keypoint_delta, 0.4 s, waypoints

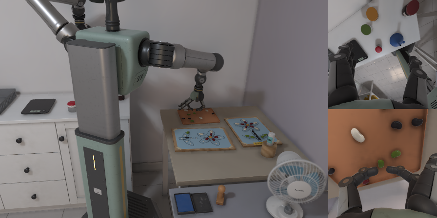R 218 811 1633, -11 99 0, -99 -11 5, 16, tips 0 -18 129, 23 102 130, 0 16 131, -23 103 129. L -509 412 1702, 0 100 0, 91 0 -42, 126, tips 0 76 145, 23 -74 147, 0 -74 147, -23 -74 147. Base. Camera 839, 1 44 90, 100 -1 0

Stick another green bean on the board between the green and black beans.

R500521500505500499496499499t500500500i500500500m500500500r500500500 L500500500500500500500500500 B500500500
